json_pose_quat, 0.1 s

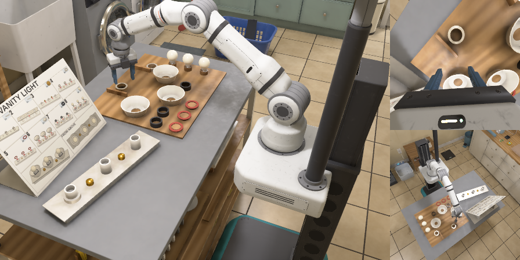R 747 -87 115, 4 -3 -100, -62 -79 0, 63. Base. Camera -62 1081 1015, 29 -71 -64, -92 -40 2
{"arm": {"position": [0.747, -0.087, 0.115], "rotation": [0.010, 0.945, -0.327, 0.023], "gripper": 0.063}, "base": [0.000, 0.000, 0.000]}

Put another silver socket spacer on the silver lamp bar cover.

{"arm": {"position": [0.784, -0.127, 0.105], "rotation": [0.012, 0.936, -0.352, 0.027]}}
